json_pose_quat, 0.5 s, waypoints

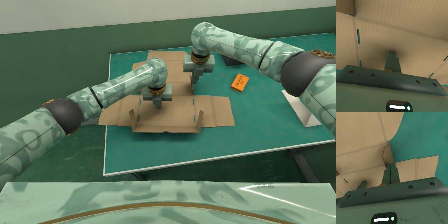R 565 -114 78, 0 0 -100, -1 -100 0, 0. L 477 40 15, -1 0 -100, -1 -100 0, 0. Base. Camera 118 0 595, 49 0 -87, 0 -100 0
{"right": {"position": [0.565, -0.114, 0.078], "rotation": [0.000, -1.000, 0.007, 0.001], "gripper": 0.000}, "left": {"position": [0.477, 0.040, 0.015], "rotation": [0.001, 1.000, -0.007, -0.003], "gripper": 0.000}, "base": [0.000, 0.000, 0.000]}

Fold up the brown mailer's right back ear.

{"right": {"position": [0.566, -0.068, 0.039], "rotation": [0.000, -1.000, 0.008, -0.002], "gripper": 0.005}, "left": {"position": [0.476, 0.041, 0.010], "rotation": [0.000, 1.000, -0.008, -0.006]}}
